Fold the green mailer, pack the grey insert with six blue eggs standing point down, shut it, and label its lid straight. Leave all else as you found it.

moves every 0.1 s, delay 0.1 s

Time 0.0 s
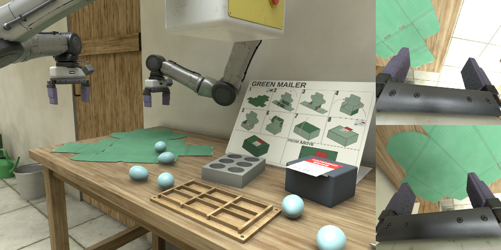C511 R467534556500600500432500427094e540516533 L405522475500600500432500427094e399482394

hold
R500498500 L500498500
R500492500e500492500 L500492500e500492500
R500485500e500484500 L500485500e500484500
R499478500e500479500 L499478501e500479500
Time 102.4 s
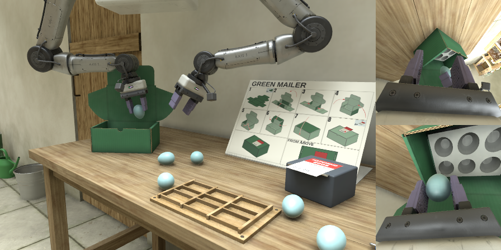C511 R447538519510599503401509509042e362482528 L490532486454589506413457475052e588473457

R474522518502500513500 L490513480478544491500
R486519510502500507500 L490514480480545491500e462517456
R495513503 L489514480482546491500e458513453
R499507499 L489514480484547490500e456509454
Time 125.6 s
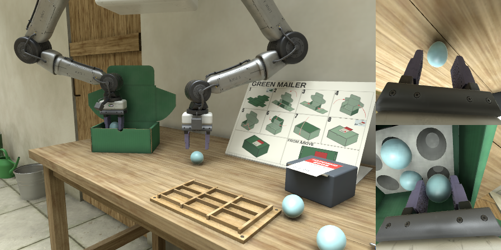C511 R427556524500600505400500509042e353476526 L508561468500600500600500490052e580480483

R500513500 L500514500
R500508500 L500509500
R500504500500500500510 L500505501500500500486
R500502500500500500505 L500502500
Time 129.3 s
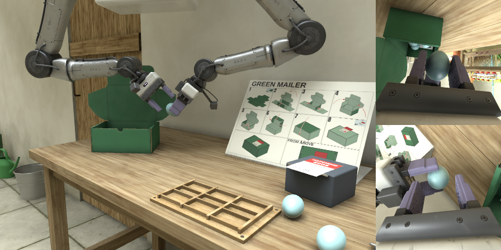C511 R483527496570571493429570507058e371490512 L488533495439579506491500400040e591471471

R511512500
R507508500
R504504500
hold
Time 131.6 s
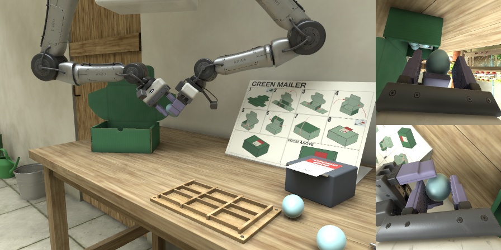C511 R487531495570572493429570507042e374492512 L488532495439579506491500400055e591471471

R489492502500500502500 L512491498500501500496e510490493
R477492509501500509500e488493512 L521486493498503500500e516482486
R464495516502500517500e485490519 L527484484496506499500
R452503521502500524500 L529491471493512497500
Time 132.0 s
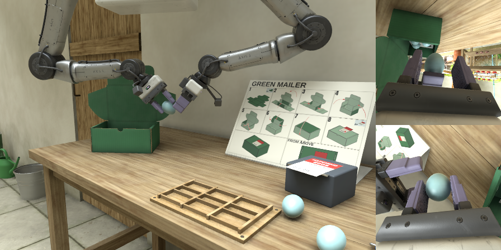C511 R477528499560580495420560508042e369489516 L497527492440580506486497401051e598463465

R443511521502500528500 L528500457490517496500
R437515517502500527500 L527506447487521495500
R436516512502500523500 L527509444486524494500
R435516510501500521500 L526511443485524494500
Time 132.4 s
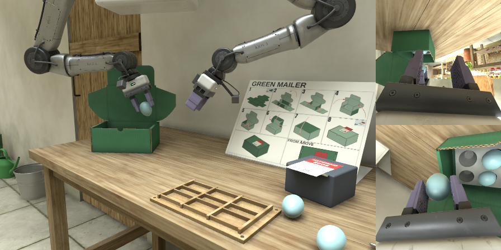C511 R455532506530595497405530509042e359482522 L507528474447584508461484409051e602451447

R436516508501500519500 L526511442485524494500
R446519507501500516500 L527511443485525494500
R459522505501500513500 L526510442486525494500
R477520503501500508500 L527511442487525494500
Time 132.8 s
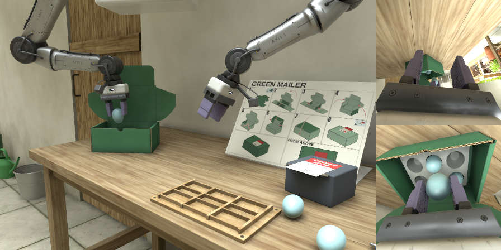C511 R430540510505600499401505509042e349474522 L518533449457590507430471435051e603440434

R491515501 L527512442488526493500
R498508500 L527513442490527492500
R500503500 L527514442493527491500e485486466
L527514442493528490500e484489469
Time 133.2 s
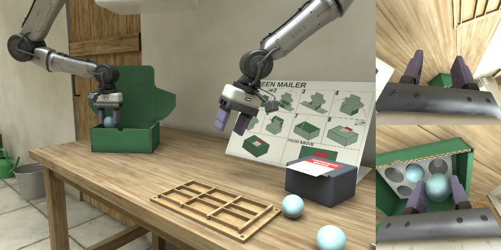C511 R426546511500600499400500509042e349474522 L530538424469595506408472472051e599433422

L527514441493528490500e486495477
L528515443494528490500e486500481
L527515443494528490500e485504483
L526513444493527491500e484506484
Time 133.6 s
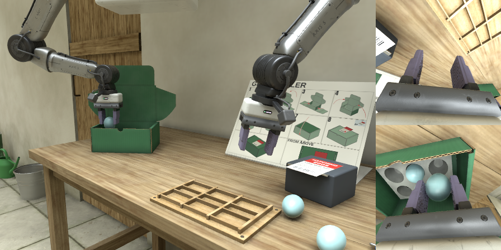C511 R426546511500600499400500509042e349474522 L542544398486599506402486514051e592433413

L524512449494525491500e483505483
L518510461495519493500e485505486
L511506474497513495500
L506503489
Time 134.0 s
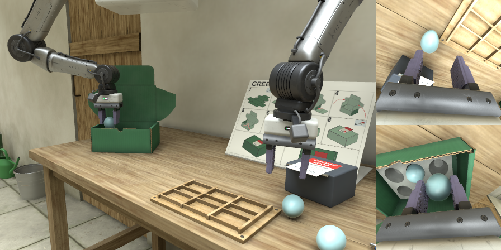C511 R426546510500600499400500509042e349474522 L551549378499600501411498545051e585435407

L502501497
hold
hold
hold
hold
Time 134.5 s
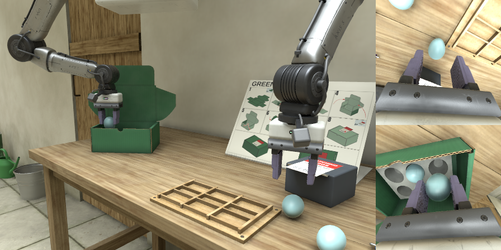C511 R426546511500600499400500509042e349474522 L552550377500600500412500548051e585435406

L500500501
hold
L500500501
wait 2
R500502500 L501499502500501500500
R500505500 L503497504
R500509500 L504497506500502500500
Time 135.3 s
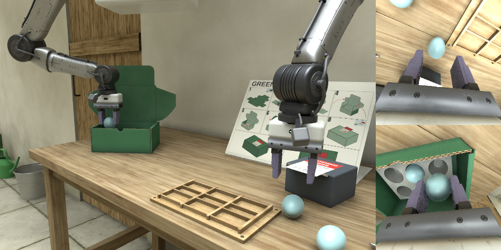C511 R426547511500600499400500509042e349474522 L552549378500600500413500549051e586434407

R500513500 L503500505
R500515499 L501507503
R500517499 L501514501
R500517500 L500519500
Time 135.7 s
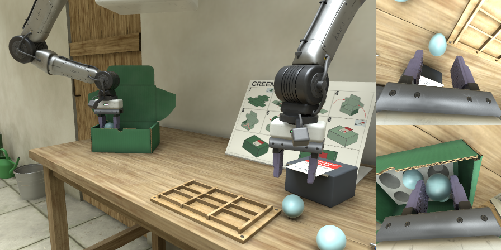C511 R426554510500600500400500509042e351476521 L553553379500600500413500550051e586436407

R499515500 L499522500
R499512500 L500524500
R500510500 L500523500
R501508500 L500520500
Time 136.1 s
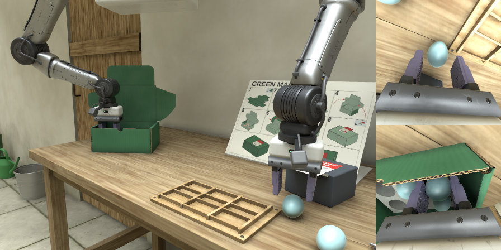C511 R426559511500600499400500509042e353478521 L553562379500600501413500550051e580443406

R500506500 L500516500
R499504500 L500511500
R499503500500500500510 L500506499499500500486
R500501499500500500505 L500502500
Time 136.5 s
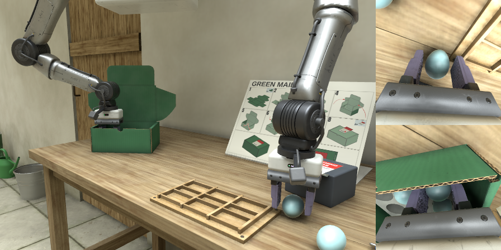C511 R426561511500600499400500509042e353478520 L553567379500600500413500550051e577447406

L500500500500500500500
hold
hold
R500500501
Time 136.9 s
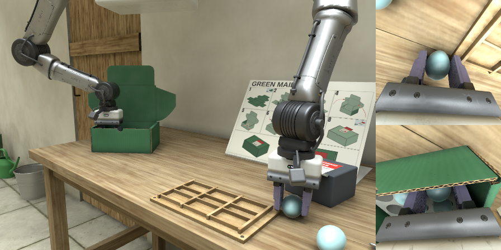C511 R426561510500600499400500509047e353478520 L553567379500600500413500550041e577447406

L501499500500500500496
R500496500 L500494500
R500491500500500500511 L500487500
R500481500 L500476500
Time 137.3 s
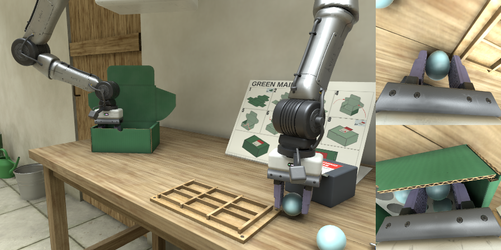C511 R426559510500600499400500509047e353478520 L553564379500600500413500550041e579445406

R501472500 L500467500
R506464499499500497500 L500463501
R513459498499500493500 L498463505501498501500e519473506
R526459496499500486500 L491469518502492503500
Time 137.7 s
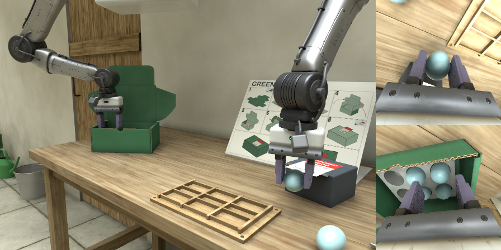C511 R428544510505600499401505509058e349474522 L553549380500600500413500549041e588434408

R540462493499500479500 L484477531504485505500
R550466491499500474500 L477485545506478508500
R555471489498500473500 L472489554506474509500
R557478486498500476500 L470491557506472510500
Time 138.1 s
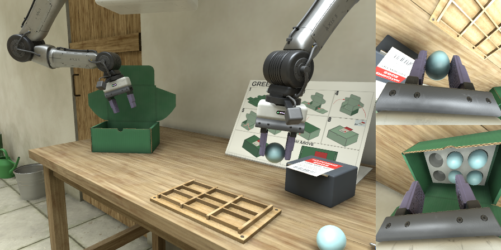C511 R448530506539592496408539509058e350476521 L543541398489599505403488520041e595431416

R558484483498500478500 L469492558507472510500
R557489482498500480500 L470492557507472510500
R552491483499500482500 L469492557507471510500
R540493487499500486500 L469492558508471510500
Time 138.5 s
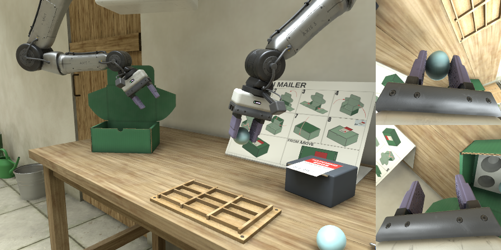C511 R473524498564576494424565507058e362485515 L530538423472596506406474477041e601435426

R526496491499500491500 L469492558509472509500
R512499496 L469494558511473508500
L469496559513473507500
L470497559514473506500
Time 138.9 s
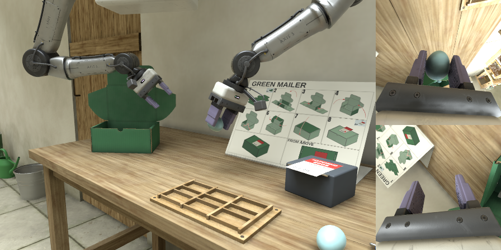C511 R480523496570571494429571507058e367488513 L517535448458590507428471438041e602444437

L470497559515474506500
L470497559516475507500
L470497559516475506500
L470497558516475506500
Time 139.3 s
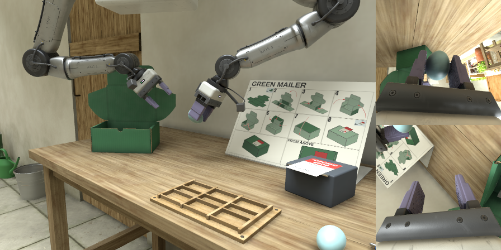C511 R480523496570571494429570507058e367488513 L504534474447584508460483410041e600457454

L470497556515476506500e489525551
L471497545512480504500e487522545
L473498532508486503500
L480499517504493502500
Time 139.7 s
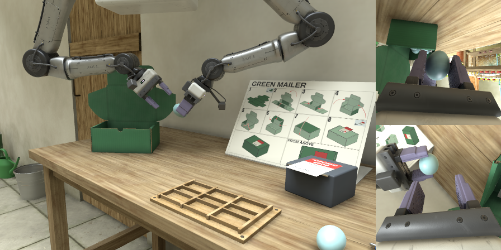C511 R480523496570571494429570507058e367489513 L492532494439579506489499401041e594467473

L487499506
L494499500
hold
hold
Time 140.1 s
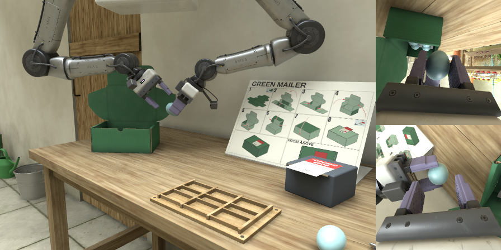C511 R480523496570571493429570507058e367488513 L488532495439579506491500400041e592470476

R503502500
R506506500
R510511499
R513513499500500501500
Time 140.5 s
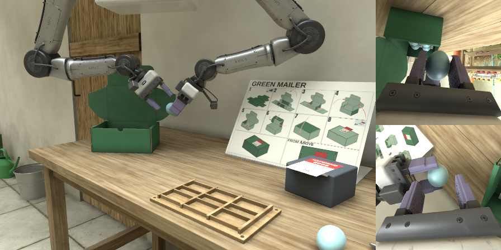C511 R482525496570571494429570507058e369490512 L488532495439579506490500400041e592470476

R513513499
R511511499
R507508500
R504504500
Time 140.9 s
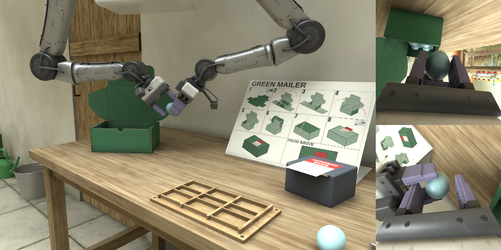C511 R487530495570572493429570507058e374492512 L488532495439579506490500400041e592470476

hold
hold
R500500500500500500481
hold
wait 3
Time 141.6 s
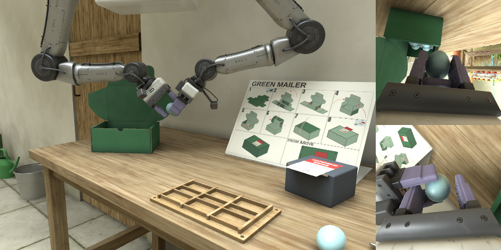C511 R487531495569572493429570507052e374492512 L488532495439579506490500400041e592470476

hold
hold
R499501500500500500495
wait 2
L501500500500500500515
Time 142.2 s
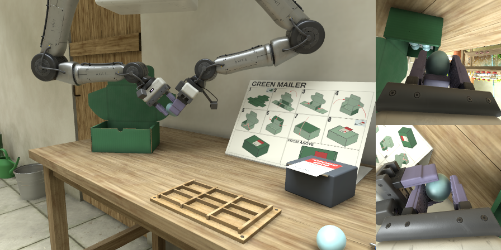C511 R487531495570571493429570507042e374492512 L488532495439579506490500400041e592470476

hold
hold
hold
hold
hold
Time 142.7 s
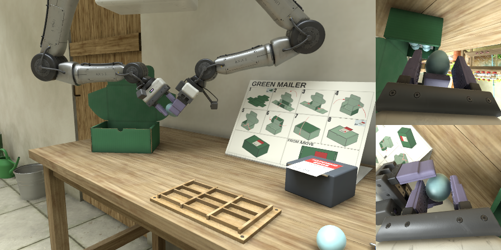C511 R487531495569572493429570507042e374492512 L488532495439579506490500400056e592469476

R498497500 L503497500
R494493500 L508493499
R485492504500500504500 L516488495502497500496
R474493510501500511500e487492514 L524483489505493499500
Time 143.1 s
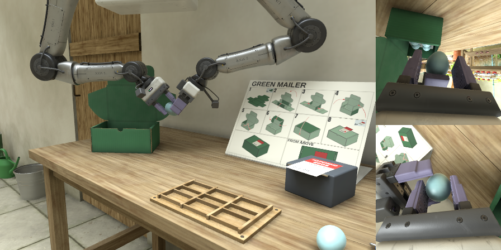C511 R485529496569572493428569506042e372491512 L491530495439579506491500400056e596466475

R465499520502500519500 L528486477510486498500
R458508529503500527500 L527494462517476497500
R456517535504500533500 L525501450523468495500
R459523540506499534500 L523505444526464495500
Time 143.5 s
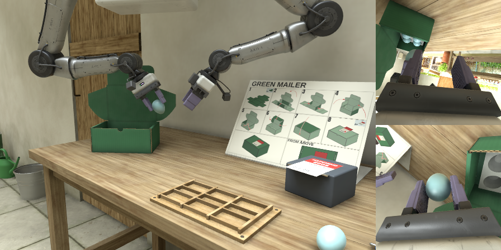C511 R469530506543590497410543509042e369487522 L502526482440580505519520404052e604454467

R466526538506499530500 L523507441526461494500
R474527531504499524500 L523508440526460493500
R483525520503499516500 L522508440525459493500
R492519509502500507500 L523509440523459492500
